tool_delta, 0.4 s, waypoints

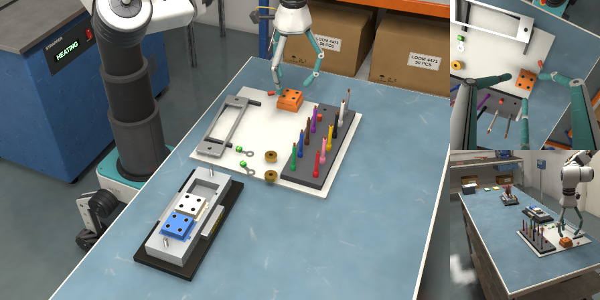R 122 674 981, -1 100 0, 58 0 82, 69, tips 0 -41 200, 36 21 199, -35 20 199. Base. Camera 754, -3 67 74, 100 5 0

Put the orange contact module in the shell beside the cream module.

R499506521499499502501t500500500i500500500m500500500 B500500500
